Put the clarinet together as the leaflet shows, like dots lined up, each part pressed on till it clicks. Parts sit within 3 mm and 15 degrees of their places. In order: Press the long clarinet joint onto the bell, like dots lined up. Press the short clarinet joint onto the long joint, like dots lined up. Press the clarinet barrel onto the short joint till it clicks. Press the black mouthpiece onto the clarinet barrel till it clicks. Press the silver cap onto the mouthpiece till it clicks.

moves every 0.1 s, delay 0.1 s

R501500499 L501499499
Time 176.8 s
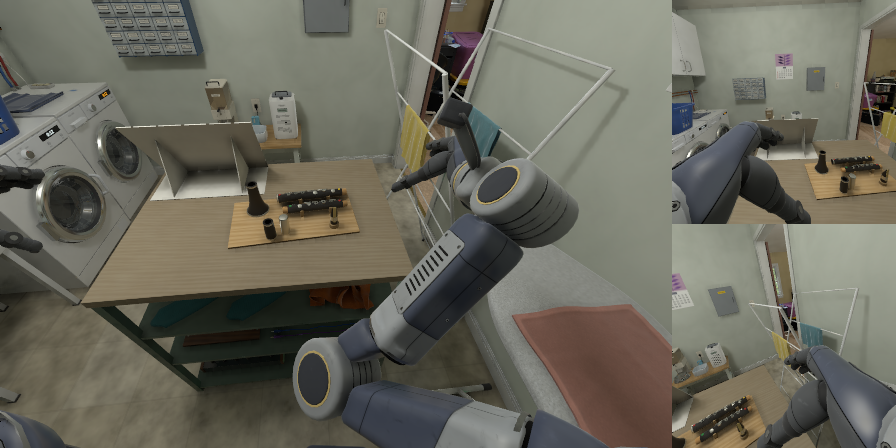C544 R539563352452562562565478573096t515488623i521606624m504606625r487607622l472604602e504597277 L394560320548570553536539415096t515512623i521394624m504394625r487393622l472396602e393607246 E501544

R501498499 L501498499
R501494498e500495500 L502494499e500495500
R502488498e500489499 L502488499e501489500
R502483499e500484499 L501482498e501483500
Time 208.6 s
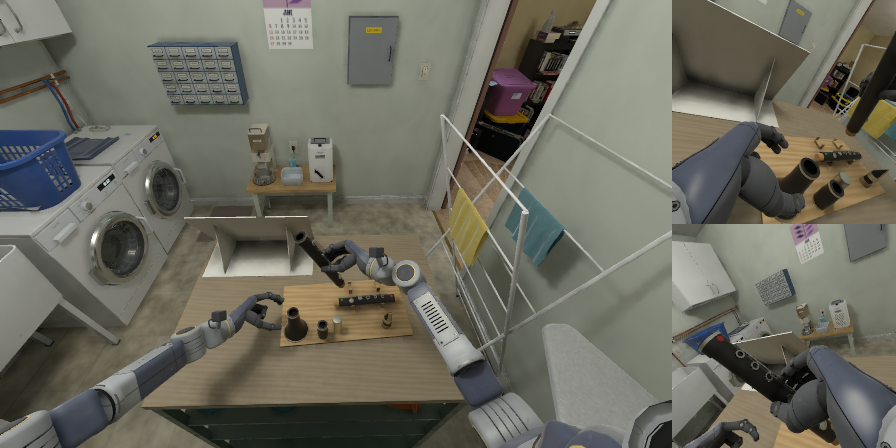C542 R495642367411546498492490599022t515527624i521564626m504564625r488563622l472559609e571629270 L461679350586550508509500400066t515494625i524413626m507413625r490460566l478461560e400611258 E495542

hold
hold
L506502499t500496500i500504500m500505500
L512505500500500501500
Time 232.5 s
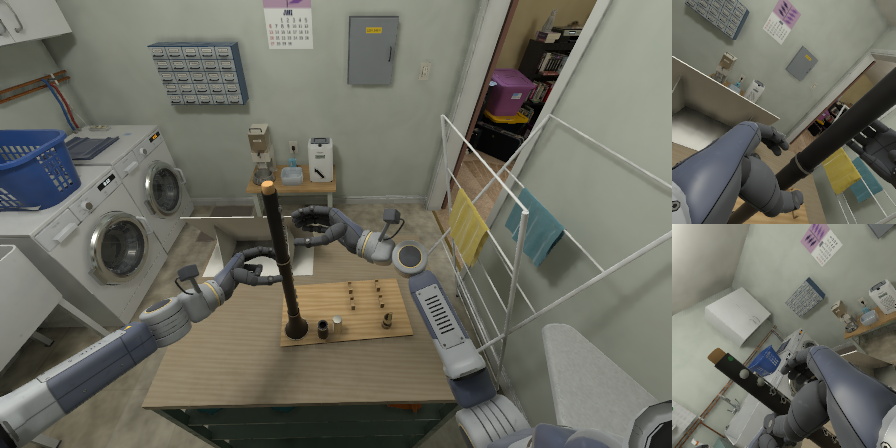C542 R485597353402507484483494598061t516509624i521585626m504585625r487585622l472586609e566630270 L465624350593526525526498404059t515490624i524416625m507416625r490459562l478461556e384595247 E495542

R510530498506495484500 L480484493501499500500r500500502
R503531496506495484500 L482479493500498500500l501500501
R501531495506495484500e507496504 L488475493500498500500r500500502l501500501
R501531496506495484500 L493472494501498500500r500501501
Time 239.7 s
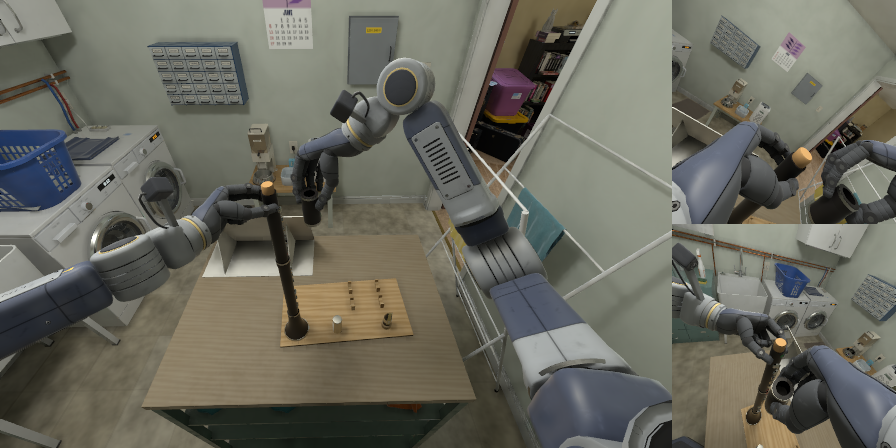C542 R491569347480594473420500559024t515526624i521566626m503565626r487559621l473561609e567577316 L470577351587526542543501410022t515474624i524437625m506436625r490457556l478458551e378565256 E495542

R481455504500493501500
R473462506500492500500
R465478508500492500500
R463494509500493500500
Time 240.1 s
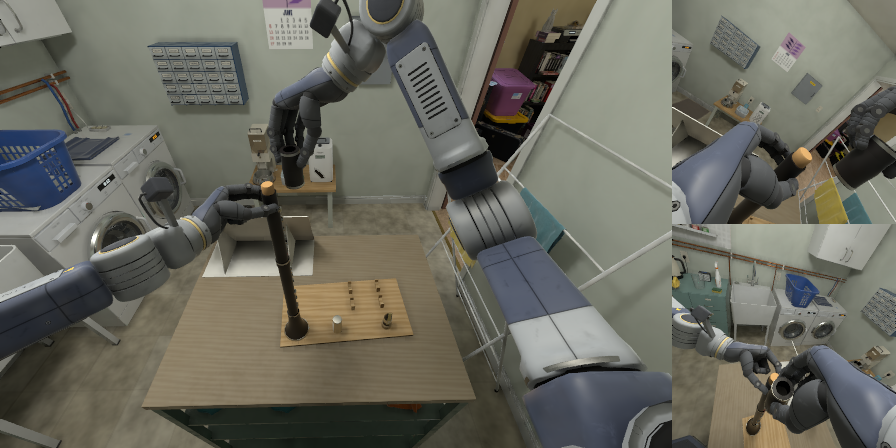C542 R483550349483594470414500550024t515526624i521566626m503565626r487559621l473561609e555558319 L470577351587526542543501410022t515474624i523437625m506436625r490457556l478458551e378565256 E495542

R475507506500495500500e481491497
R490513502
R500511501
hold
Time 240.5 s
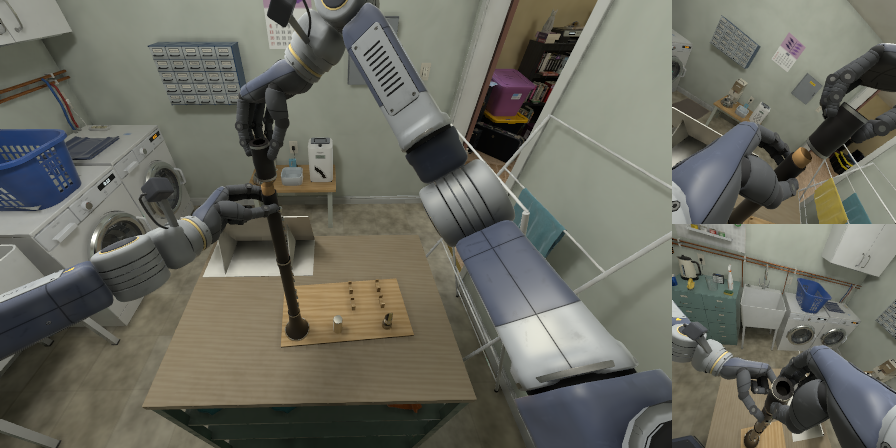C542 R472551352486594469410501543024t515526624i521566626m503565626r487559621l473561609e546553318 L470577351587526542543501410022t515474624i523437625m506436625r490457556l478458551e379565256 E495542

hold
hold
hold
hold
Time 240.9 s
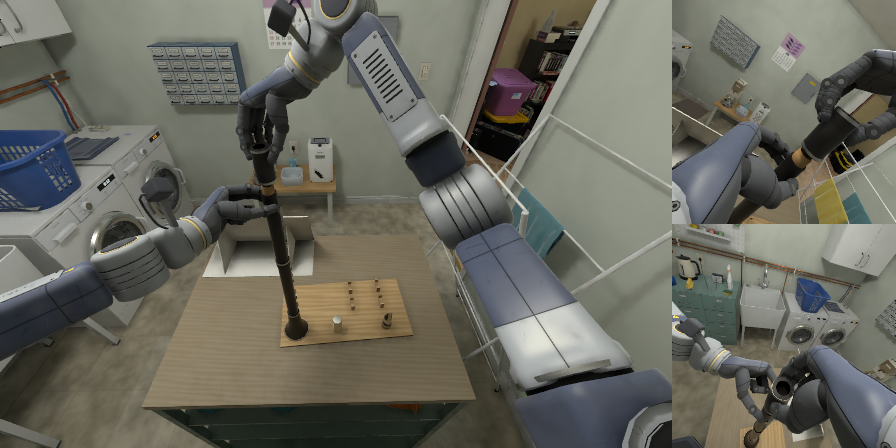C542 R471552352485594469410500544024t515526624i521566626m503565626r487559621l473561609e546554318 L470577351587526542543501410022t515474624i523437625m506436625r490457556l478458551e378565256 E495542

R502500498500500501500
R503502499500499503500
R503503499500499503500
R502504498500500502500
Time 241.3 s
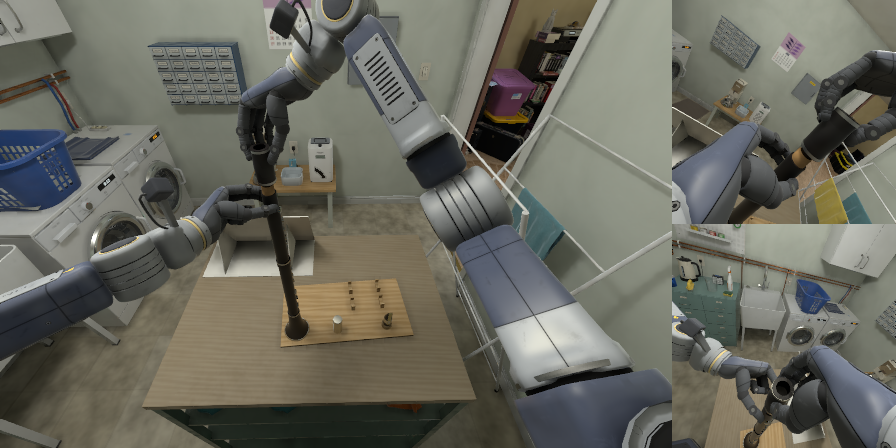C542 R472553352484594469410499543024t515526624i521566626m503565626r487559621l473561609e547556318 L470577351587526542543501410022t515474624i523437625m506436625r490457556l478458551e378565256 E495542

R501505498
R501505499m502489495
R501505499
R502505499
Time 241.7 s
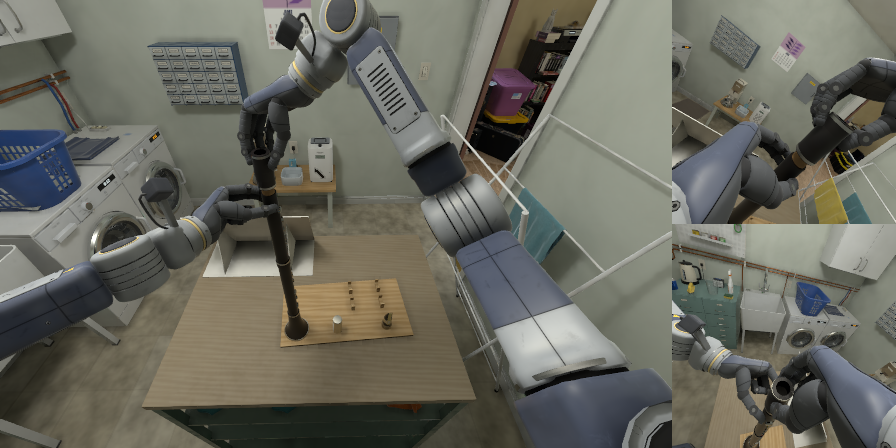C542 R471555352482593469410497543024t515526624i521565626m504565626r487559621l473561609e547559318 L470577351587526542543501410022t515474624i523437625m506436625r490457556l478458551e378565256 E495542

R502505499
R502506499
R502508499500499500500
R501508499500497500500t504527491
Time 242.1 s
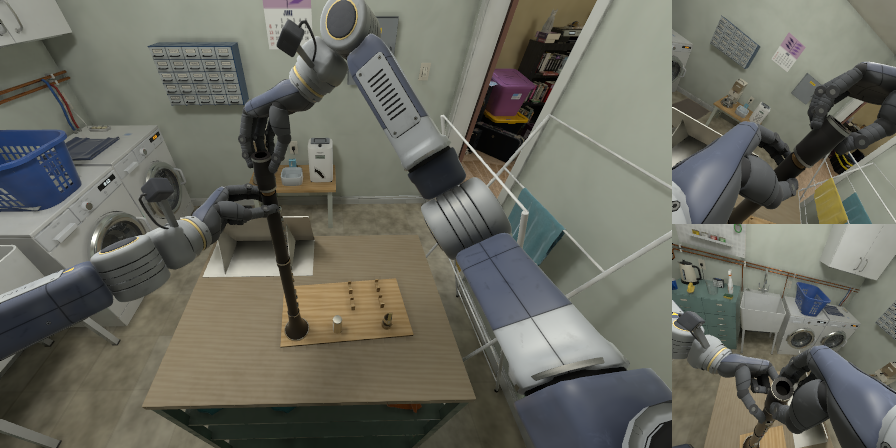C542 R471556352482593469410497543024t515526624i522565626m505565625r487559621l473561609e548560319 L470577351587526542543501410022t515474624i523437625m506436625r490457556l478458551e378565256 E495542

R501508500500495499500
R501509500500495499500
R501511500500495499500
R501513500499495499500
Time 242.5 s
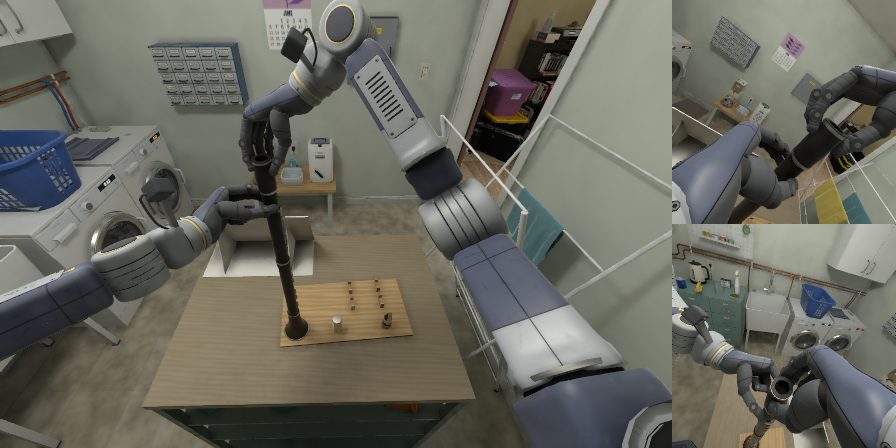C542 R471558353483593468408496538024t517526624i522565626m505565625r487559621l473561609e547560319 L470577352587526542543501410022t515474624i523437625m506436625r490457556l478458551e378565256 E495542

R501514500499495499500t499527490m500491496
R500513500500496499500t500528490i499482494m499492498
R501514499500497499500
R501516499 Lt501479494i499511497
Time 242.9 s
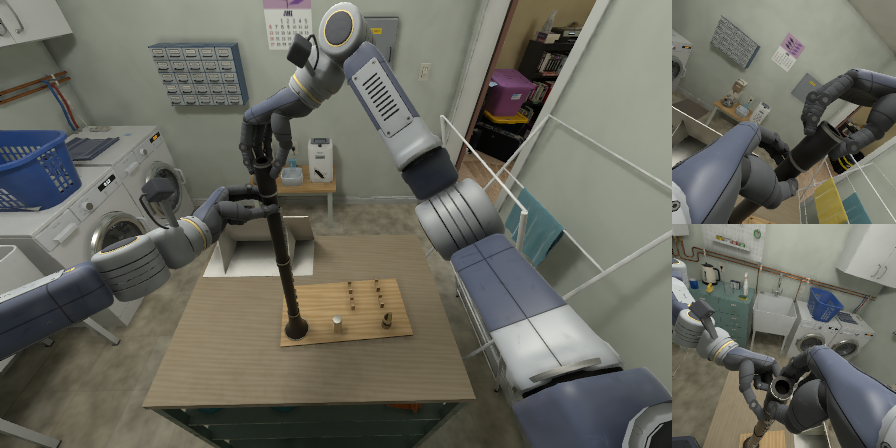C542 R471559353485593467405496531024t519526624i522565626m504564624r487559621l473561609e545560319 L470577352587526542543501410022t515474624i523437625m506436625r490457556l478458551e378565257 E495542

R500518500
R500518501
R501517501 Lt501480494
R501499500 L500500501t501481495i498510497
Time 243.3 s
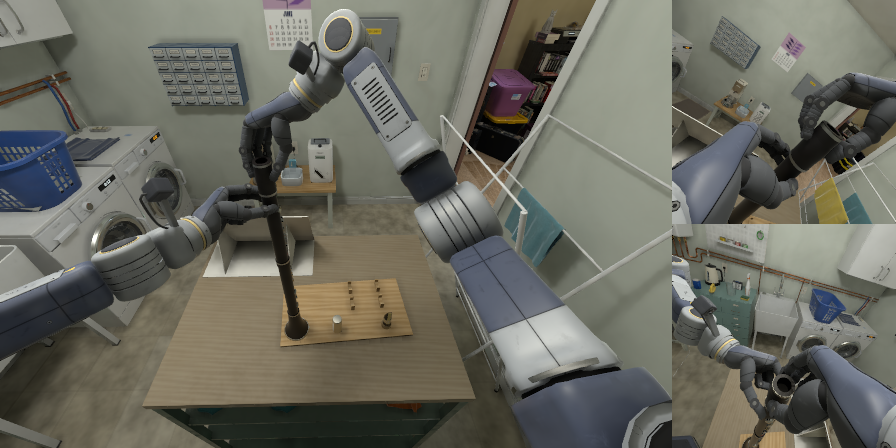C542 R471561353485593467405495530024t520526624i523566626m503565625r487559621l473561609e545561319 L470577352587526542543501410022t515474624i524437626m506436625r490457556l478458551e378565257 E495542

hold
R500500500500500500500 L500500500
R501500498
hold
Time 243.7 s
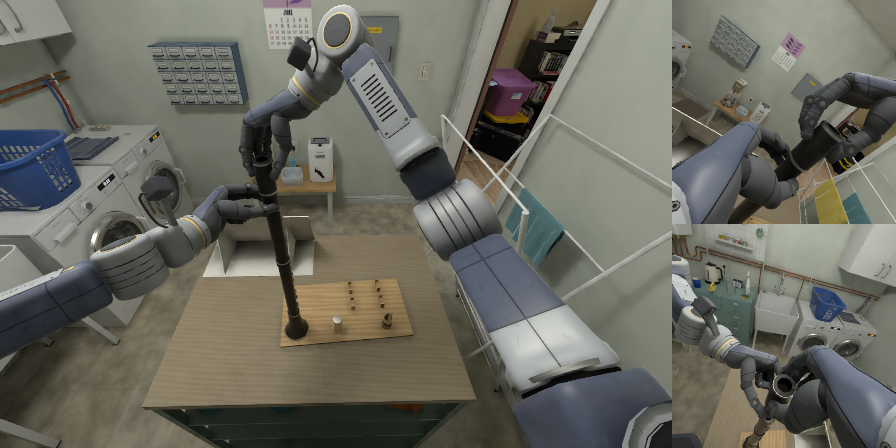C542 R471560352486593466405497530024t519526624i522566626m503565626r487559621l473561609e545560318 L470577352587526541543501410023t516474624i524437626m506436625r490457556l478458551e378565256 E495542

hold
R502501499500499499500t500515496i499490497m501495498 Lt500482495i499509497m500508497
Rt500499500i500499500m500499500 Lt500483495
R501500499500499500500t500499500i500501500m500502500r500502500l500502500
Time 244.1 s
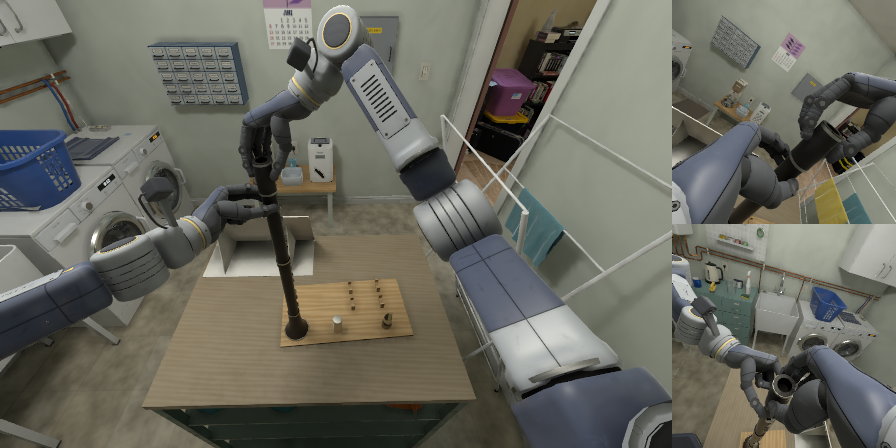C542 R471560352487593467405497530025t519526624i522567626m503566626r487559621l473561609e545560318 L470577351587526542543501410023t515474624i524437626m506436625r490457556l478458551e378565256 E495542

Rt499498500i500503500m500503500r500503500l500503500 Li498508497
Rt499497500i500504500m500504500r500505500l500505500 Lt500482495i498509497
R502499498t498494500i500508500m500507500r500512500l500510500 Lt500481495
R502491498t497488500i499512499m500513500r500515501l499516501 Lt500478494i498511497m499510497
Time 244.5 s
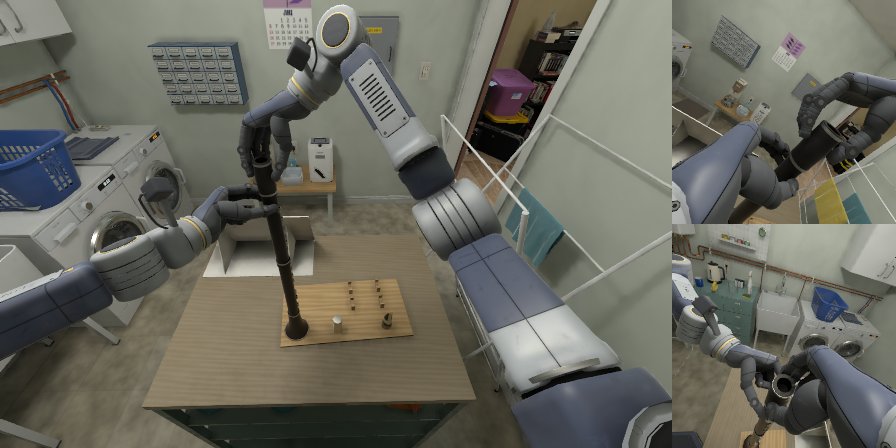C542 R471560352487593466404497529031t519523624i523570626m503569626r487562621l473564609e545560318 L470577351587526542543501410023t515474624i524437625m507436625r490457556l478458551e378565256 E495542

R502480499500501500500t497491500m501511500r500514500l500516500 Lm499510496
R504468501t498495500i499505499r500510500l500511499
R507464505502501501500 Lt500480494i499510496
R516479516505503502500t499500500m500500499r500503500 Lt500482495i499509497m500508497
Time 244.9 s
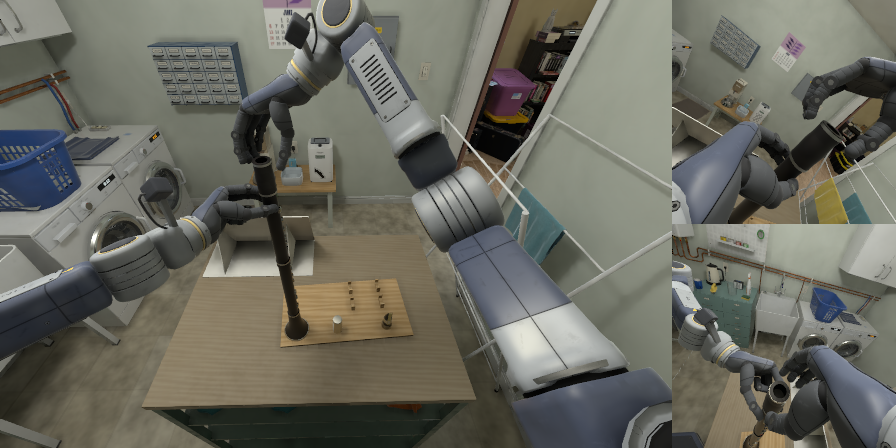C542 R472553353487593466405497530053t516513624i522581625m504581626r487578622l473582610e543553317 L470577351587526542543501410022t515474624i523437626m506436625r490457556l478458551e378565256 E495542

R525500526507504503500 Lt500483495i499508497
R528519529507504504500
R524532525507504505500 Lt500482495i499509497
R519537519506504504500e525534504 Lt500480495i498510497m499509497
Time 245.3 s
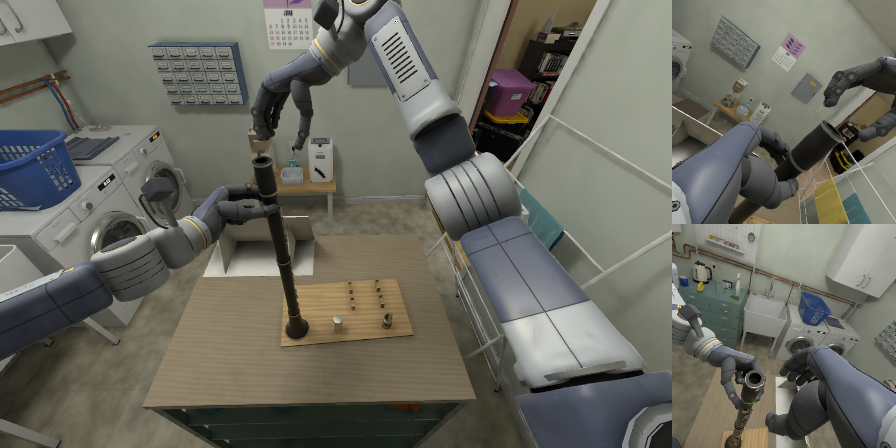C542 R480551363481595475406491534053t515512624i521581625m504581625r487581621l473584609e548552318 L470577352587526542543501410023t515474624i524437625m507436625r490457556l478458551e378565256 E495542

R515534515505503503500 Lt501478494i498511497
R511526510504502502500
R507518506503501501500 Lt500479494
R504509502 Lt500481495i499510497
